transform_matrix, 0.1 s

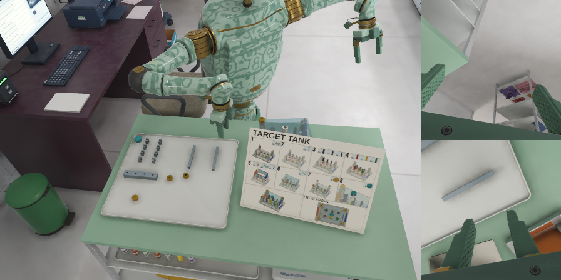R 389 -316 143, 2 0 -100, -59 80 -1, 40. L 428 378 231, 38 0 -92, 0 100 -1, 110. Base. Camera 1189 -738 1056, -62 28 -73, 49 87 -8
right matrix: -0.805 -0.594 0.019 0.389 -0.594 0.805 0.003 -0.316 -0.017 -0.009 -1.000 0.143; gripper: 0.040
left matrix: -0.923 -0.002 0.385 0.428 -0.004 1.000 -0.004 0.378 -0.385 -0.005 -0.923 0.231; gripper: 0.110
base: 0.000 0.000 0.000

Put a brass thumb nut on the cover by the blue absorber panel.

right matrix: -0.714 -0.700 0.026 0.389 -0.700 0.714 -0.004 -0.370 -0.016 -0.021 -1.000 0.143
left matrix: -0.923 -0.003 0.384 0.428 -0.004 1.000 -0.003 0.378 -0.384 -0.004 -0.923 0.231
